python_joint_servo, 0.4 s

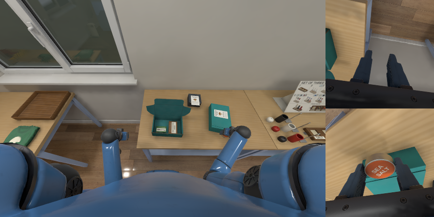R joints 42 0 102 7 -84 -22, 416 -481 95, 32 -12 -94, 34 94 0, 57. L joints 12 -19 132 3 -93 -11, 375 264 163, 35 1 -94, 0 100 1, 31. Torso joints 824. Base. Head 0 55. Camera 102 -1 889, 57 0 -82, 0 -100 0
right.servo_j([0.732, 0.003, 1.780, 0.126, -1.459, -0.377])
right.gripper.move(0.057)
left.servo_j([0.208, -0.339, 2.307, 0.060, -1.618, -0.200])
left.gripper.move(0.031)
torso.move(0.824)
base.move(0.000, 0.000, 0.000)
head.move(0.001, 0.961)

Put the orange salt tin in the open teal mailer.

right.servo_j([0.498, -0.107, 1.957, 0.096, -1.515, -0.268])
right.gripper.move(0.055)
left.servo_j([0.206, -0.339, 2.308, 0.059, -1.618, -0.199])
